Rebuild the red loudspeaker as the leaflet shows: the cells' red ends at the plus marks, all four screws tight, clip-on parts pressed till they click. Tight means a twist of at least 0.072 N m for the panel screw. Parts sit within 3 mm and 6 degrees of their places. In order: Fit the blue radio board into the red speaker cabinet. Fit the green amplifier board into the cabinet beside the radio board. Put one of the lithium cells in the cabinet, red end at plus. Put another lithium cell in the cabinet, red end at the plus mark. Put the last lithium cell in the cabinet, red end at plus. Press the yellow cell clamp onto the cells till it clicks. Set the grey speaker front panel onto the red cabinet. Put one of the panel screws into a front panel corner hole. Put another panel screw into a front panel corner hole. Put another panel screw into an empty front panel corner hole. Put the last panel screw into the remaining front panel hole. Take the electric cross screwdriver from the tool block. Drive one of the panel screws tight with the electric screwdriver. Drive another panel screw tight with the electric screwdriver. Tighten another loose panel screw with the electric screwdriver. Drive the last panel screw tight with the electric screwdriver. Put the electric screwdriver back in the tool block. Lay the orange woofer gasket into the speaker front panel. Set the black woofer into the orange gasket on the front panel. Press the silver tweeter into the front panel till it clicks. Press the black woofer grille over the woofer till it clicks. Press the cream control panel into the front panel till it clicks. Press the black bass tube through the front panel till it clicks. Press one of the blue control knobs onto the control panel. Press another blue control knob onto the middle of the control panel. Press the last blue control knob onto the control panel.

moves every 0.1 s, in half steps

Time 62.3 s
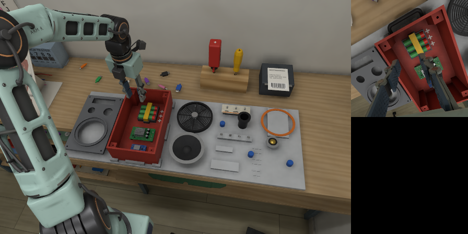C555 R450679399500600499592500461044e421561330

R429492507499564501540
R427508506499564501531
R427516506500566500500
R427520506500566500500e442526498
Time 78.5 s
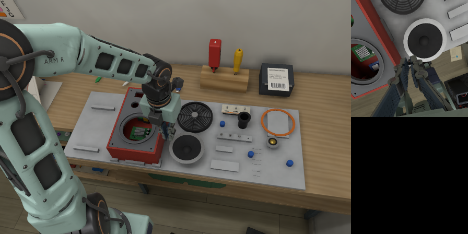C555 R477678355501600499594499465007e442546306

R393494497
R388494498
R391494501
R389496502
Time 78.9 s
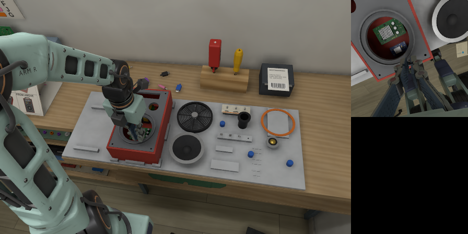C555 R456677355501600499594499465007e439544296

R391502504
R398508505
R420518504
R447524504
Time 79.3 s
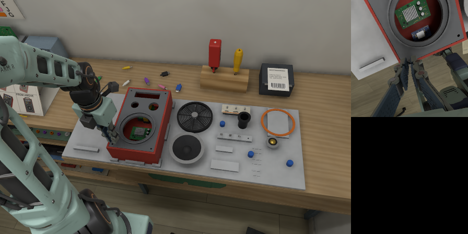C555 R433679355501600499594498465007e435544296

R476518503
hold
hold
hold
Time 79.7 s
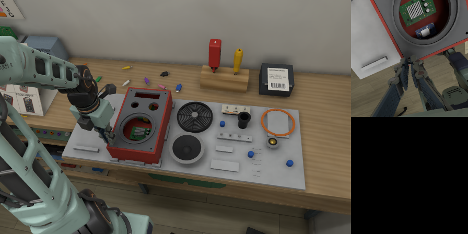C555 R432681355500600499594499465007e433545298

R500504500e490502504
R501508501
R501512501
R500512500
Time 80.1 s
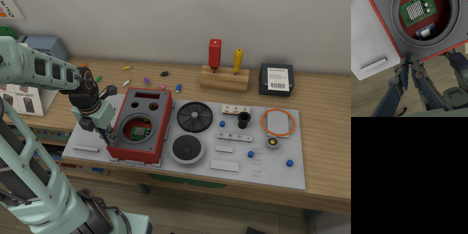C555 R432682356500600499594499465007e431545299

R500508500
hold
R500500500
hold
hold
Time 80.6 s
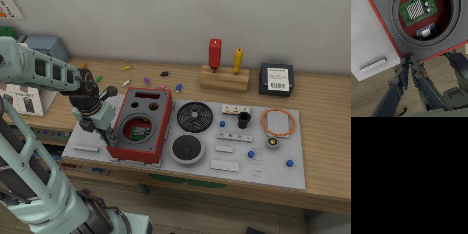C555 R432683356500600499594499465007e431545300

R500504500
R500510500
R500512500
R500508500
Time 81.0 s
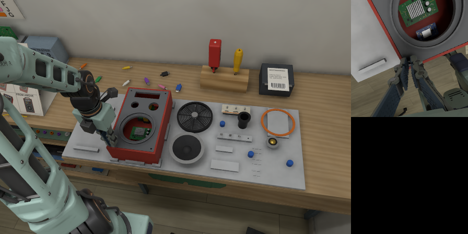C555 R432685355500600499594499465007e430546302

R500504500
R500502500500500500510
R500500500500500500509
hold
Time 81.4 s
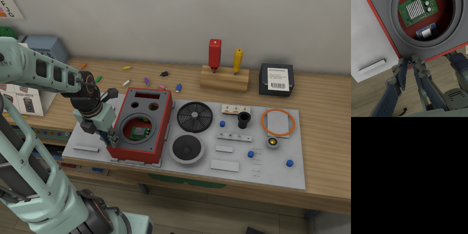C555 R432685355500600499594499465016e430546302

hold
hold
hold
R501476501
R507450502
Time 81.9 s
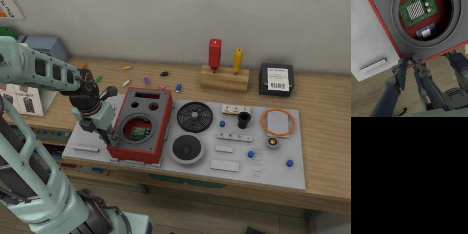C555 R432682356500600499594499465017e431545300

R532448503
R560462508
R586482515
R603500516
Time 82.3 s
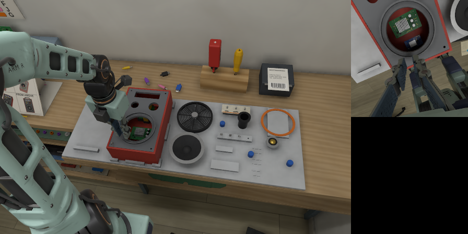C555 R447675358500600499594500465017e437544295

R608514516
R609520518
R607522517
R605524516
